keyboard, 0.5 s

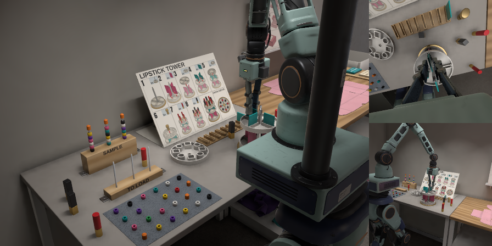R 232 517 1194, -1 100 0, 76 1 65, 18. Base. Camera 1408, -1 43 90, 100 3 0

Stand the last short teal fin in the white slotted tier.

> r9 z2
